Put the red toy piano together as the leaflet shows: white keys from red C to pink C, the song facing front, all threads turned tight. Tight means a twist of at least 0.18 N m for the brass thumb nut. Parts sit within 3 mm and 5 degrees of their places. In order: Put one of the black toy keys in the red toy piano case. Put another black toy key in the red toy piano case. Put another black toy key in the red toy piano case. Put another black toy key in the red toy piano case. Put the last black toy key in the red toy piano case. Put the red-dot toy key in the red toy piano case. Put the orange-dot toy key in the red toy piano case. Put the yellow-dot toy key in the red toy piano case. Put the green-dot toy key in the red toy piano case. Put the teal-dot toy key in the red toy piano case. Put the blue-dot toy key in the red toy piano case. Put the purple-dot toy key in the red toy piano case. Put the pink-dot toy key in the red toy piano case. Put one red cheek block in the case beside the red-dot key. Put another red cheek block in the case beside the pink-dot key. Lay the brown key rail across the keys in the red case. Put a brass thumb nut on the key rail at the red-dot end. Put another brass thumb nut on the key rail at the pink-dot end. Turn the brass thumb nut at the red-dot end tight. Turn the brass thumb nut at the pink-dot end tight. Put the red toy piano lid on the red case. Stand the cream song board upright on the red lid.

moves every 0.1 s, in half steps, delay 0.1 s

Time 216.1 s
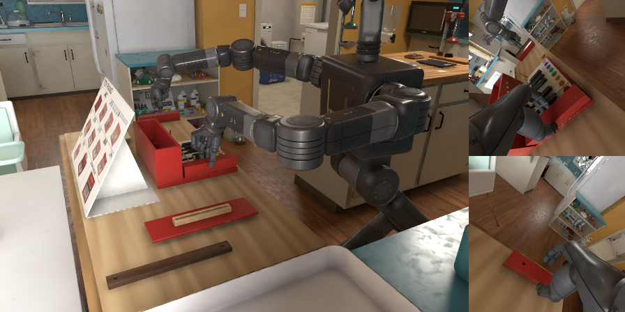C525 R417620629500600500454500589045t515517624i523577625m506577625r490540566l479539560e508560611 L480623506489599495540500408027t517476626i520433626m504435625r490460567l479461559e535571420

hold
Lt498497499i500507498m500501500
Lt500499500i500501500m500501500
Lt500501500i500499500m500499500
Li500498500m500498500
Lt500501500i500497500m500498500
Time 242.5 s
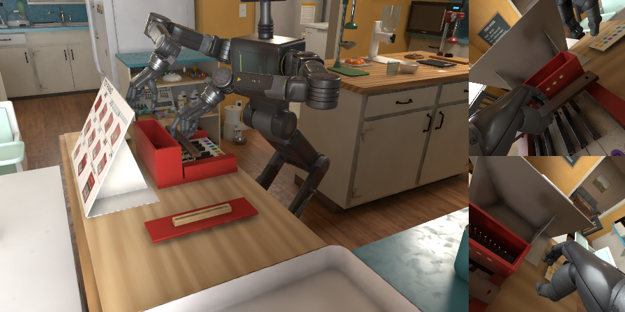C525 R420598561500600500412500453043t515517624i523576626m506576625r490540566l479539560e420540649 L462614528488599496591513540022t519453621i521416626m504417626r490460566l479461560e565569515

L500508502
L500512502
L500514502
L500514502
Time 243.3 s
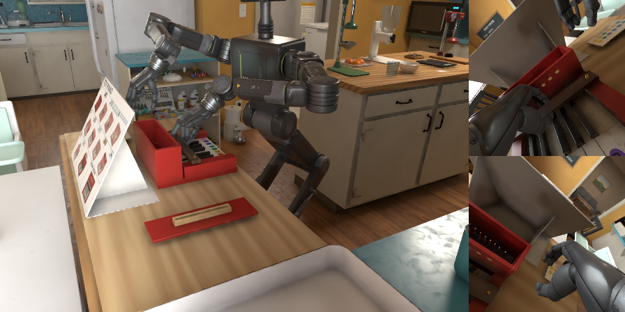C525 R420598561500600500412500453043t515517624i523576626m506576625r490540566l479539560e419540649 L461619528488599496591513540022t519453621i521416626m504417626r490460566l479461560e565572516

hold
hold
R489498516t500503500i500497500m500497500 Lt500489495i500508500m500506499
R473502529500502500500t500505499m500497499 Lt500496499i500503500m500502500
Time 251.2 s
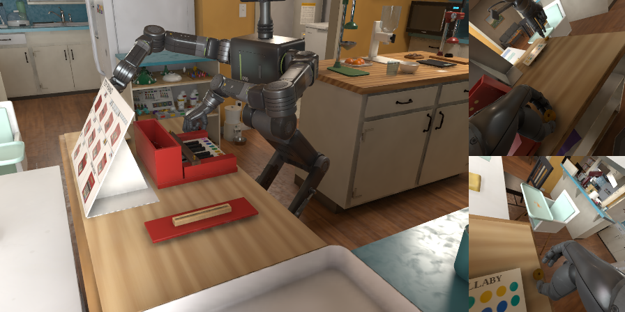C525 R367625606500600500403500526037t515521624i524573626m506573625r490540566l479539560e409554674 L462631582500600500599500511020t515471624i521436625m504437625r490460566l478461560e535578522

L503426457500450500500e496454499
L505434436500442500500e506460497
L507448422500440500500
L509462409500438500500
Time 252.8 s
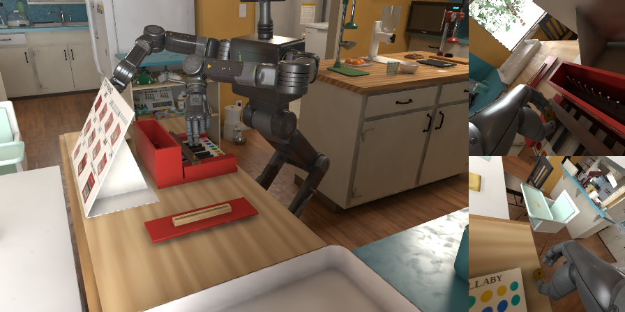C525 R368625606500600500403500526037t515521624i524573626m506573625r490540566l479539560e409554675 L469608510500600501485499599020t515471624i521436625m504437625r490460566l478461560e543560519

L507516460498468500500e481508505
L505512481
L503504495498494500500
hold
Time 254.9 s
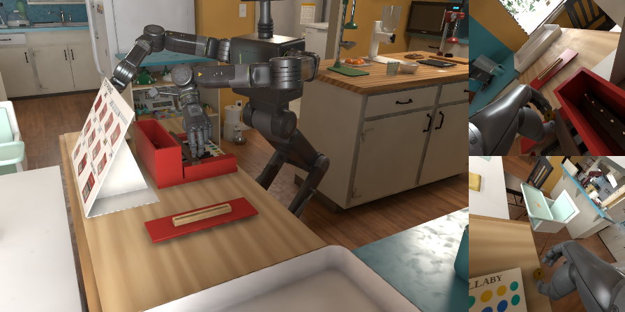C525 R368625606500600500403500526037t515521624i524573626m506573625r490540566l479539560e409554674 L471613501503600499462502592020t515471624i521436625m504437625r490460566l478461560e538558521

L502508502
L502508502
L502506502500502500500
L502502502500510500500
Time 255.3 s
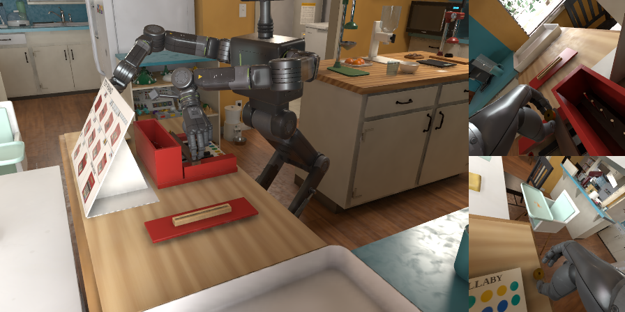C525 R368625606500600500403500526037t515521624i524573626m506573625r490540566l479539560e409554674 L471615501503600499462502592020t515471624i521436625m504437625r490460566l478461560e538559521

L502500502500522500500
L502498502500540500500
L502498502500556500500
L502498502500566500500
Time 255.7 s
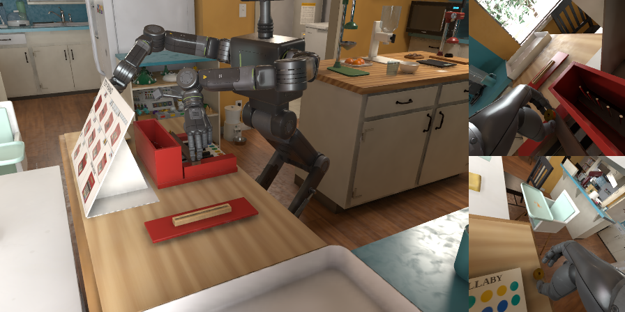C525 R368625606500600500403500526037t515521624i524573626m506573625r490540566l479539560e409554674 L471615501503600498481502598019t515470623i521435626m504437625r490460566l478461560e542559520

L504498501500572502500
L504498501500568502500
L502498502500560500500
L503498504500538500500
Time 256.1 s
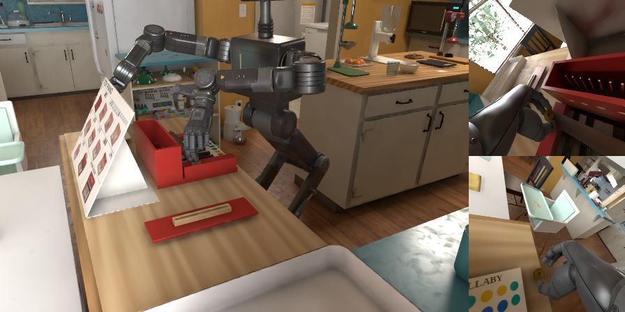C525 R368625606500600500403500526037t515521624i524573626m506573625r490540566l479539560e409554674 L471615501502600497528503596019t516470623i521435626m504437625r490460566l478461560e555560517

hold
hold
Lt499500502i500503500
Li500505499
L502498502t499500501i500503500
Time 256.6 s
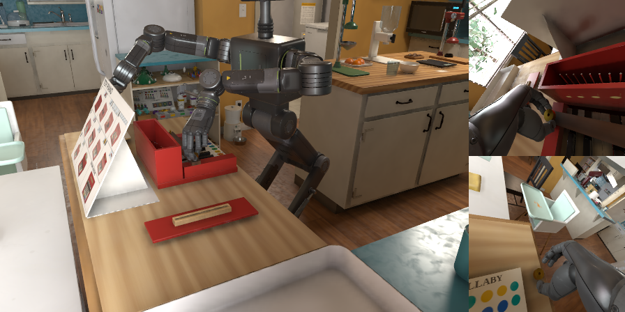C525 R368625606500600500403500526037t515521624i524573626m506573625r490540566l479539560e409554674 L471615501501600497539503592020t516470624i521434626m504436626r490460566l478461560e559560516

Lt501499498i500501499
Lt501500498i500500499m500499500
Lt501501499i500499500m500498500
Lt500502500i499498500m500497500
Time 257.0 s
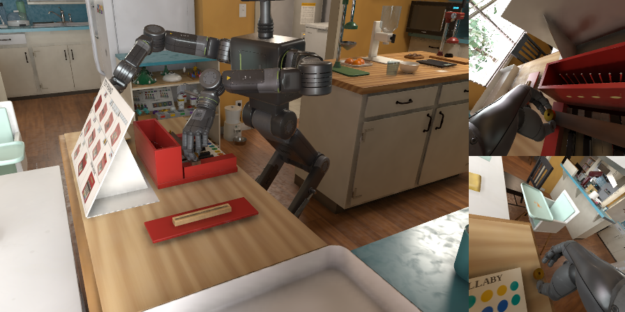C525 R368625606500600500403500526037t515521624i524573626m506573625r490540566l479539560e409554674 L471615501501600497539502592022t516471624i521433626m504435626r490460566l478461560e559560516

Lt500503500i499498500m500497500
Lt500504500i501496499m501494500
Lt500504501
Lt500503501i502498500m502497500
hold
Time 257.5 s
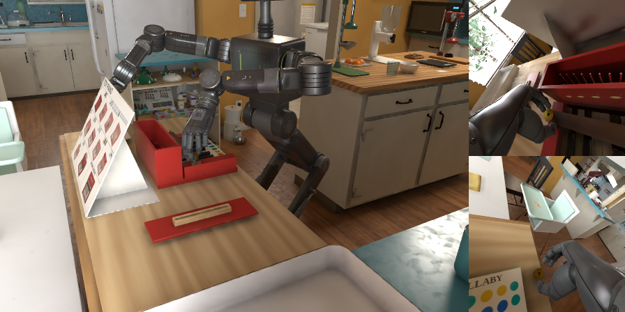C525 R368625606500600500403500526037t515521624i524573626m506573625r490540566l479539560e409554674 L471615501501600497538502592032t516476624i522429625m505429626r490460566l478461560e559560516

Lt500501500i501500500
hold
L500494502
L500486502
L502474502
L502464500
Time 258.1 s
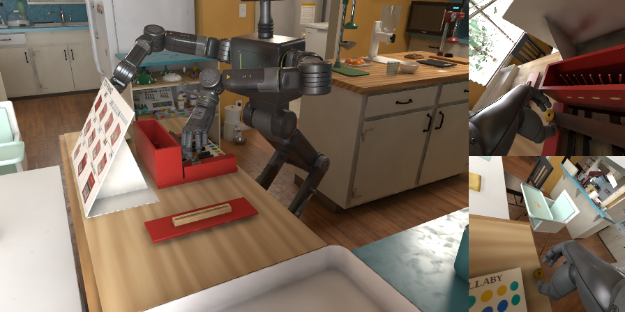C525 R368625606500600500403500526037t515521624i524573626m506573625r490540566l479539560e409554674 L471614501501600497538502592034t515477624i523428625m506429626r490460566l478461560e559560516

L502466500
hold
L502494502
hold
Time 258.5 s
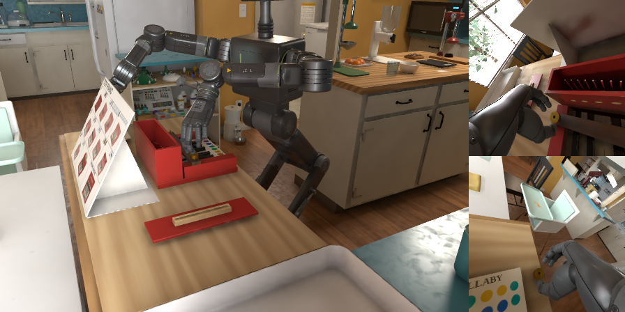C525 R368625606500600500403500526037t515521624i524573626m506573625r490540566l479539560e409554674 L471609501501600497538502592034t515477624i523428625m506429626r490460566l478461560e559558516

hold
R500512500
R498528500
R498536500
R500530500 L500498502
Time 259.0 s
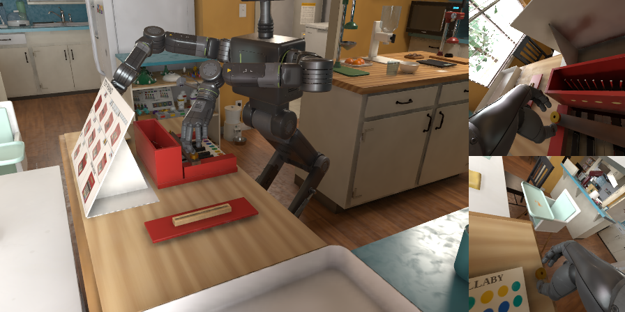C525 R367629606500600500403500526037t515521624i524573626m506573625r490540566l479539560e409556674 L471609501501600497538502592034t515477624i523428625m506429626r490460566l478461560e559558516

R502518502
R502504502500500500500
hold
hold
hold
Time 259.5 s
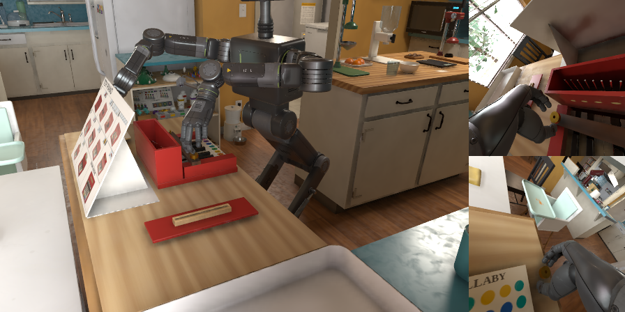C525 R367633606500600500403500526037t515521624i524573626m506573625r490540566l479539560e409558673 L471609501501600497538502592034t515477624i523428625m506429626r490460566l478461560e559558516

Rt501509500i497491500m498490500
hold
hold
hold
Rt500503500i500498499m500498500
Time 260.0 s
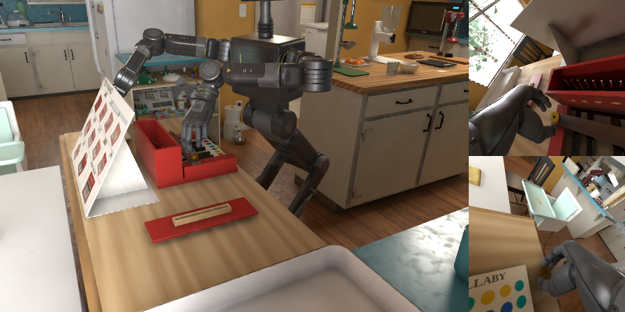C525 R367633606500600500403500526021t516528624i521565626m504564625r490540566l479539560e409558673 L471609501501600497538502592034t515477624i523428625m506429626r490460566l478461560e559558516

Rt500505500i500497499
Rt501506500i500496499m500497500
Rt501508499i500495499
Rt500508498m501497499
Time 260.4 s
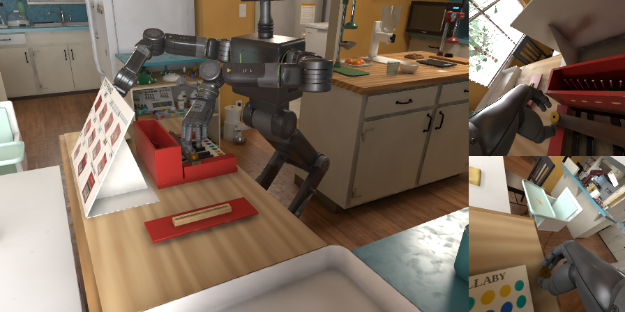C525 R367633606500600500403500526020t516529625i521564625m504564626r490540566l479539560e409558673 L471609501501600497538502592034t515477624i523428625m506429626r490460566l478461560e559558516

Rt500509496m501497498
hold
hold
hold
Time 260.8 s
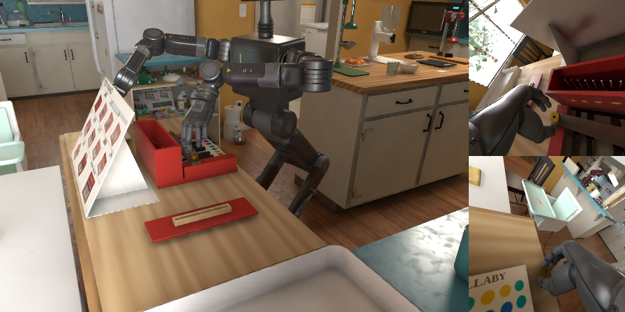C525 R367633606500600500403500526019t516530624i522564626m504564625r490540566l479539560e409558673 L471609501501600497538502592034t515477624i523428625m506429626r490460566l478461560e559558516

R511486506500488500500 L513480506
R524476512500474500500 L524462508
R550470522500460500500e497490531 L524436508e519472503
R573470532500450500500e505482584 L513426506e507466507
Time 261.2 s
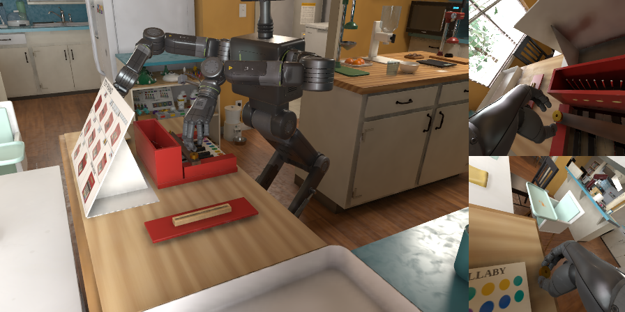C525 R369631607500600500402500518019t516530624i522564626m504564625r490540566l479539560e409557677 L473606501501600497538502592034t515477624i523428625m506429626r490460566l478461560e561557516

R584466538498444500500e511484600 L494438499
R584458540498440498500 L477462494
R577450535500440498500 L479486494
R564446529500444500500
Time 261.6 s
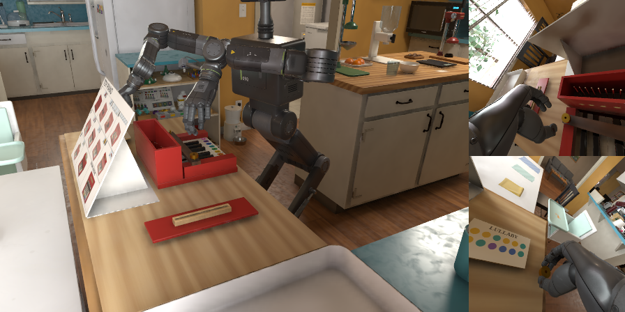C525 R385624614500600500402500480019t516530624i522564626m504564625r490540566l479539560e411553695 L472594501501600497538502592034t515477624i523428625m506429626r490460566l478461560e560552517

R547456522500452500500 L500498500
R529472513500464500500
R513488506500480498500
R504494501500492498500
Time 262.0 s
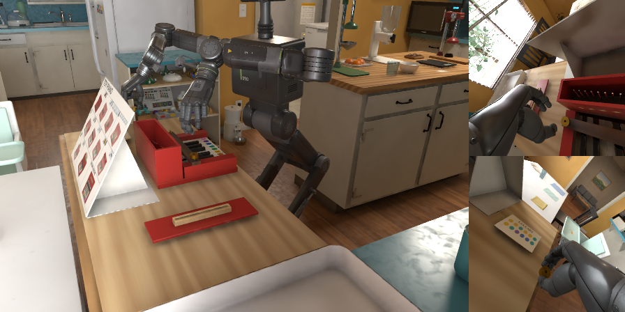C525 R394616618500600500414500449019t516530624i522564626m504564625r490540566l479539560e415554709 L471594501501600497538502592034t515477624i523428625m506429626r490460566l478461560e559551518

hold
hold
R502498502
hold
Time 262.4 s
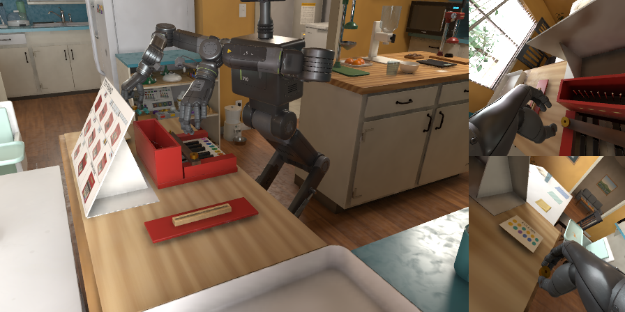C525 R395616618501600500416500446019t516530624i522564626m504564625r490540566l479539560e415555711 L471594501501600497538502592034t515477624i523428625m506429626r490460566l478461560e559551518

hold
R502500502
hold
R502498502
hold
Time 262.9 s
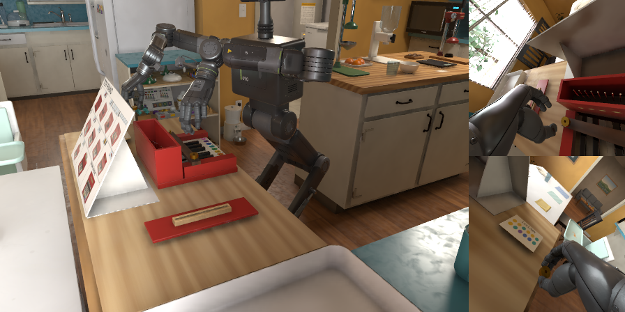C525 R395616618501600500416500446019t516530624i522564626m504564625r490540566l479539560e415555711 L471594501501600497538502592034t515477624i523428625m506429626r490460566l478461560e559551518

hold
B500502499
B501508497
B503518494
B504527490
B505536487
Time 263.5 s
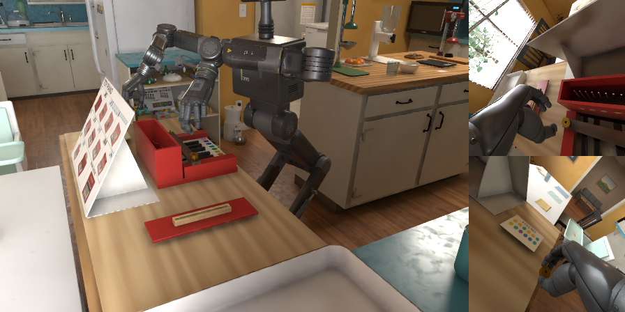C525 R396616618501600499415500447019t516530624i522564626m504564625r490540566l479539560e418555709 L471594500502600496539503592034t515477624i523428625m506429626r490460566l478461560e560551514

B507544484
B508551482
B509556479
B510560478
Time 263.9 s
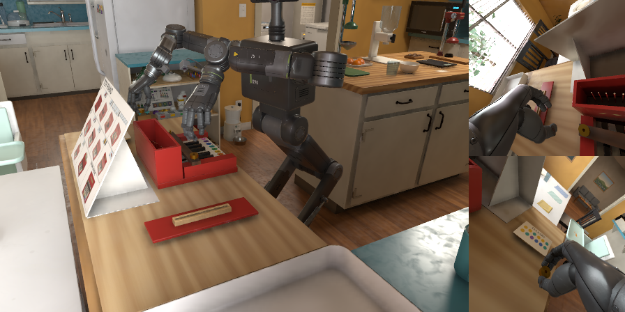C525 R406616608501600500413500451019t516530624i522564626m504564625r490540566l479539560e431555698 L475594486501600497543502590034t515477624i523428625m506429626r490460566l478461560e564552498

B511564476
R502498499 B510566476
B510567476
B511568475
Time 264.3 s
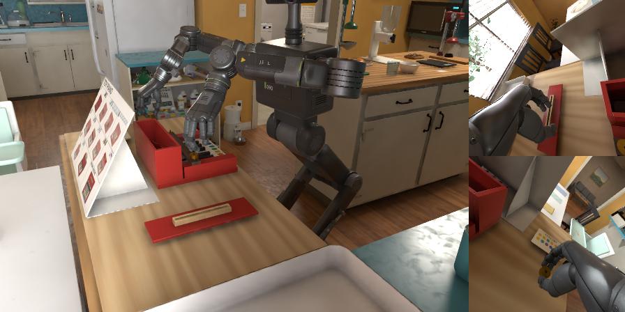C525 R418616594501600500410500457019t516530624i522564626m504564625r490540566l479539560e450555683 L479594468501600497550502587034t515477624i523428625m506429626r490460566l478461560e569551473

B511565476
B510561478
B509557479
B509553480
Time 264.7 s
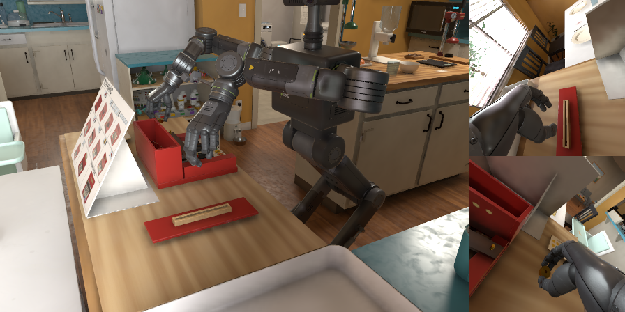C525 R431616578500600500407500463019t516530624i522564626m504564625r490540566l479539560e468555665 L482594447501600497556502583034t515477624i523428625m506429626r490460566l478461560e572551447

B507545483
B506538486
B504530489
B503521493
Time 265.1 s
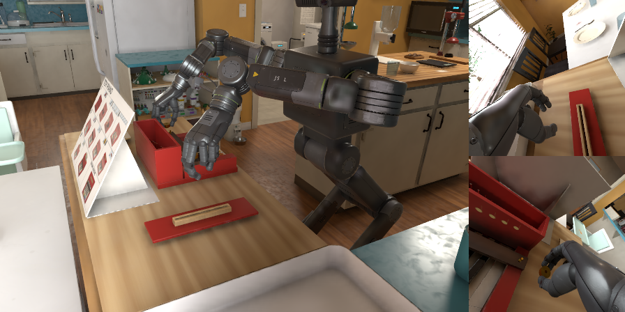C525 R439616566500600500405500468019t516530624i522564626m504564625r490540566l479539560e481555651 L483594433500600497560502580034t515477624i523428625m506429626r490460566l478461560e573551428

B501511496
hold
R500500504500500500500
R502498504
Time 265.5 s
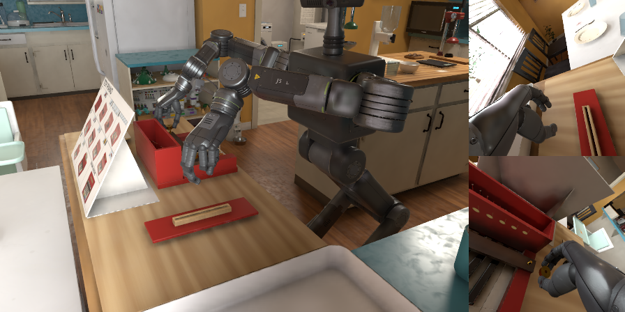C525 R441616563500600500405500470019t516530624i522564626m504564625r490540566l479539560e485555647 L484594429500600497561502579034t515477624i523428625m506429626r490460566l478461560e573551423

hold
R503496496
hold
hold
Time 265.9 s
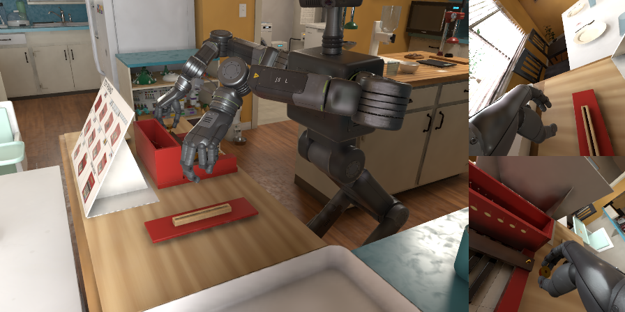C525 R441616563500600500405500470019t516530624i522564626m504564625r490540566l479539560e484555647 L483594430501600497561502579034t515477624i523428625m506429626r490460566l478461560e573551423

hold
E499500
E487502
E462506
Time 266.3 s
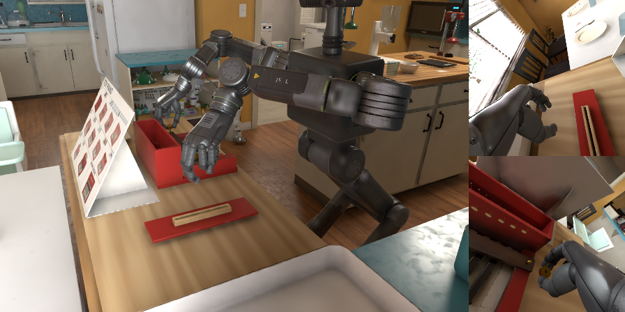C525 R441616563500600500405500470019t516530624i522564626m504564625r490540566l479539560e484555647 L483594430501600497561502579034t515477624i523428625m506429626r490460566l478461560e573551423

E429512
E396517
E370521
E355524
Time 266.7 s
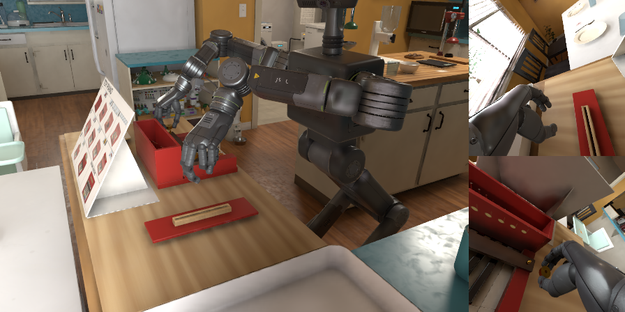C525 R441616563500600500405500470019t516530624i522564626m504564625r490540566l479539560e484555647 L484594430501600497561502579034t515477624i523428625m506429626r490460566l478461560e573551423

E352524
E361523
E382519
E412514
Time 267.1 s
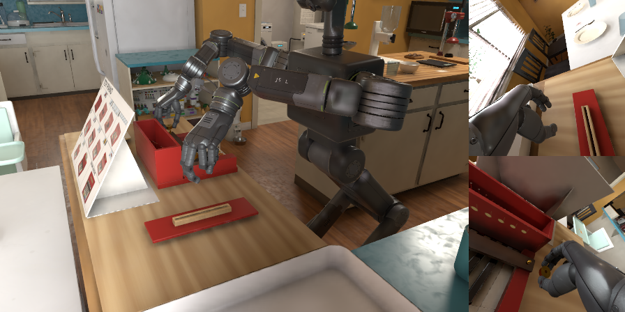C525 R441616563500600500405500470019t516530624i522564626m504564625r490540566l479539560e484555647 L483594430501600497561502579034t515477624i523428625m506429626r490460566l478461560e573551423

E447509
hold
hold
hold
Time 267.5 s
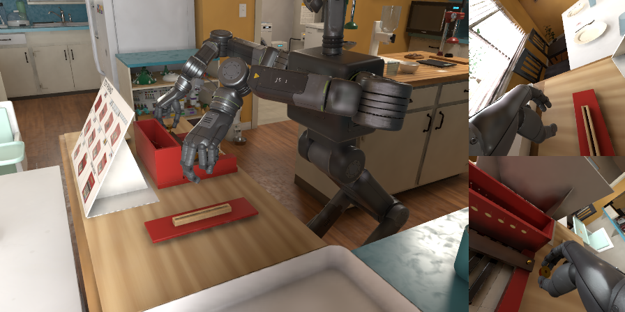C525 R441616563500600500405500470019t516530624i522564626m504564625r490540566l479539560e484555647 L483594430501600497561502579034t515477624i523428625m506429626r490460566l478461560e573551423

hold
hold
hold
R506484498500508500500
R510470496500520500500
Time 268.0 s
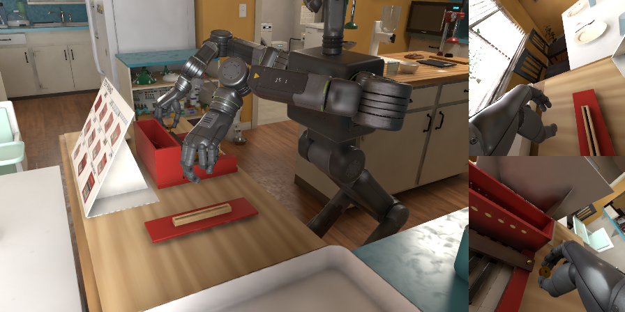C525 R441616563501600500405500470019t516530624i522564626m504564625r490540566l479539560e484555647 L483594430501600497561502579034t515477624i523428625m506429626r490460566l478461560e573551423

R515466487500534500500
R521474477500546500500
R516480463500552502500
R508486458502550500500e462462414
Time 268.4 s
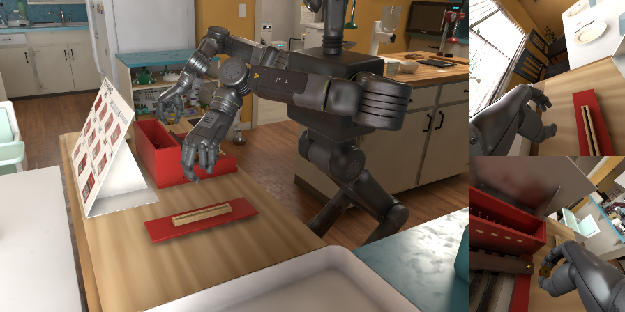C525 R444610560500600499400500495019t516530624i522564626m504564625r490540566l479539560e481551641 L484594430500600497561502579034t515477624i523428625m506429626r490460566l478461560e573551423

R500498462502540500500
R499508474500530500500
R499508488500516500500
R500502498
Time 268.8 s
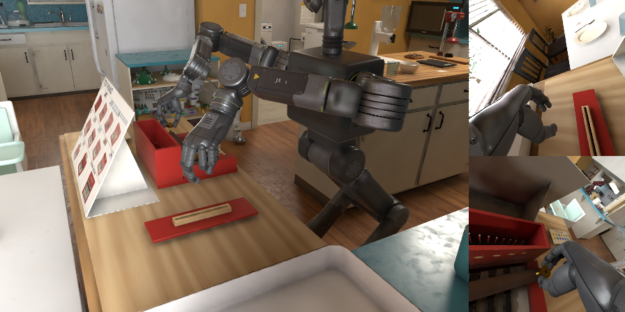C525 R444611553500600500402500521019t516530624i522564626m504564625r490540566l479539560e475546626 L483594430501600497561502579034t515477624i523428625m506429626r490460566l478461560e573551423

hold
hold
hold
hold
hold
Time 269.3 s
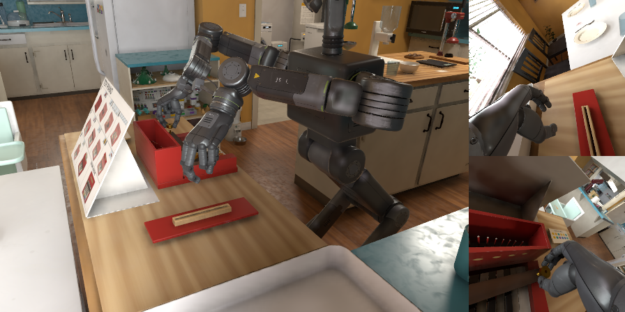C525 R443611553500600500402500522019t516530624i522564626m504564625r490540566l479539560e474546625 L484594430500600497561502579034t515477624i523428625m506429626r490460566l478461560e573551423

hold
R502496502
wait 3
R502498498500500502500
R504500498500500506500
R504502498502500506500
R504502498502500504500
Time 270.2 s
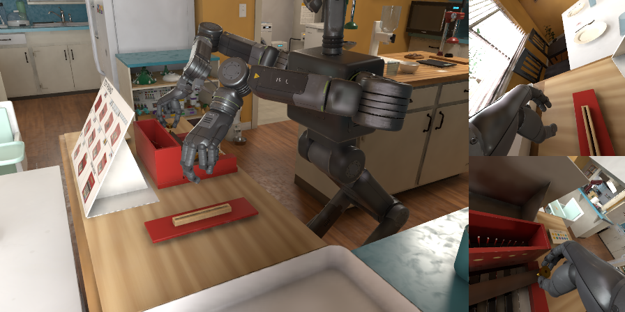C525 R443611553499600500402499522019t516530624i522564626m504564625r490540566l479539560e474546625 L484594430501600497561502579034t515477624i523428625m506429626r490460566l478461560e573551423

R504502498
R502504500
R502506502
R502506502
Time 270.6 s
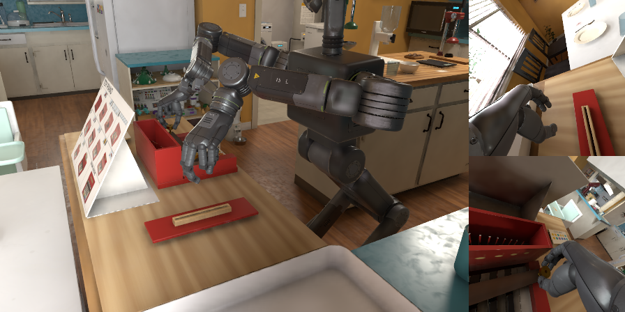C525 R444612552497600501403497522019t516530624i522564626m504564625r490540566l479539560e474546624 L484594430501600497561502579034t515477624i523428625m506429626r490460566l478461560e573551423

R502506500
R502508500
R502508500
R502506502500502500500
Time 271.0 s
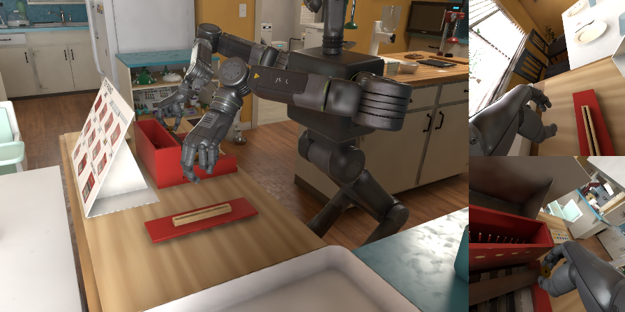C525 R444614553497600501403497522019t516530624i522564626m504564625r490540566l479539560e473547623 L484594430500600497561502579034t515477624i523428625m506429626r490460566l478461560e573551423

R502502502500510502500
R502500500500522502500t499500501i499499500m499499500
R502498500500540500500t498500502m499498500e490490458
R502498500500554500500i498497499
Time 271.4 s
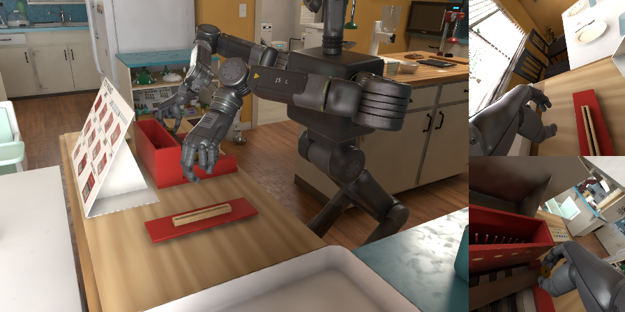C525 R443615553496600501404496529020t515530624i521564626m504564625r490540566l479539560e473548621 L483594430501600497561502579034t515477624i523428625m506429626r490460566l478461560e573551423

R502498500500566500500t499502501i499496498m500496499
R502498500500572500500t500503499i499495497m500495498
R504498500500570498500t501505498i500494498e491498438
R504496500500560500500e498486446
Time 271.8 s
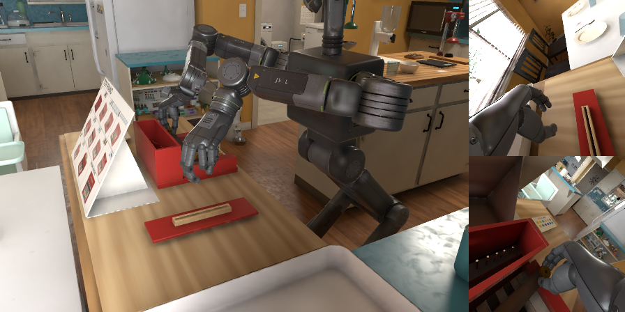C525 R443615552497600502425496566020t514529626i520564625m503564626r490540566l479539560e470547610 L483594430501600497561502579034t515477624i523428625m506429626r490460566l478461560e573551423

R506496500500536500500
R506496500500514500500
hold
R504496500
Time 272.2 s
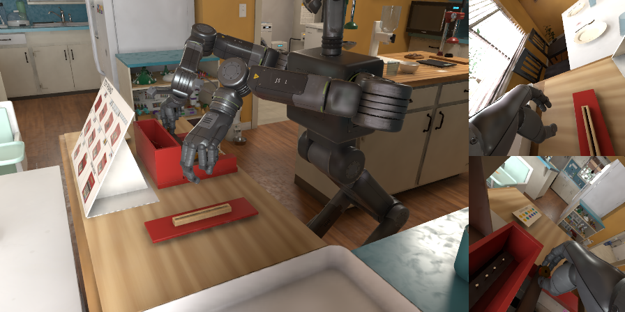C525 R443615553498600503447496585019t515530625i521565625m503563625r490540566l479539560e470546604 L483594430501600497561502579034t515477624i523428625m506429626r490460566l478461560e573552423

hold
Rt499500500i500499500m501500500 L504496504500508500500
Rt500501500i500501500m500501500 L504490510500520498500
Rt500499500 L507492524500534498500
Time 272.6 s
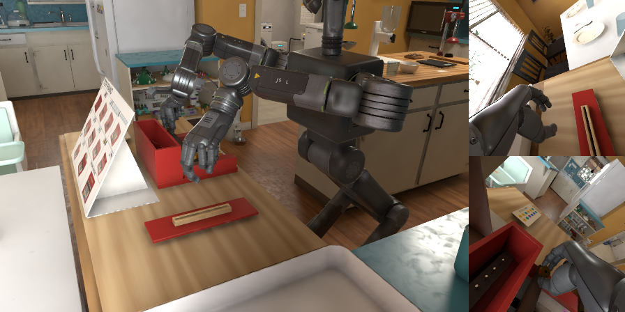C525 R443615553498600503447496585020t515529625i521565625m504564626r490540566l479539560e470546604 L484594430501600497564502577034t515477624i523428625m506429626r490460566l478461560e574552423

Rt500498500i500501500m499501500 L510498542500546496500
R502494500t500497500i499501500m500502500 L511510558500552496500e518506493
R502488500t500497500i499502500m500502500 L507516570500556496500e510508496
R500476502t500494500i501506500m501505500 L505520576498556496500e504508498
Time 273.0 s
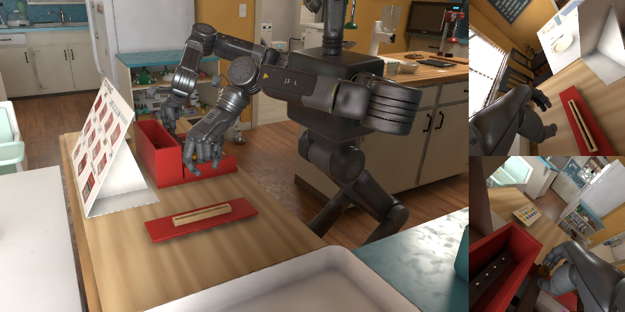C525 R444615552498600503447497584025t515527625i521568626m503566626r490540566l479539560e470546603 L485594439502600496585501553034t515477624i523428625m506429626r490460566l478461560e577553421

R500466502i502506499m502505499e508476500 L504522580498556496500e496510500
R500462502500492500500i503504500e514460503 L500520582498556496500
R504472502500478500500i502499500m502501500e515462511 L498520586498556496500
R504482504500462498500t500500499i501497500e511478528 L496520586498556496500
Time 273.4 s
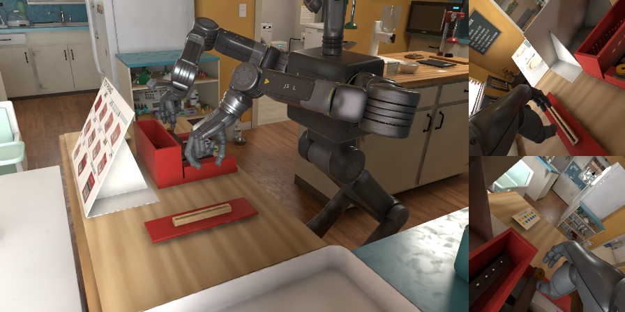C525 R443609552498600503443497582036t515522625i523574625m505571625r490540566l479539560e471541604 L485599455503600493599498515034t515477624i523428625m506429626r490460566l478461560e576554421

R506488504500450498500e510488542 L492520584498556498500
R506490506500442498500e508500552 L486518585498556498500
R508492506500440498500e509508560 L484516585498556498500
R506492506500440498500 L482514581496556498500
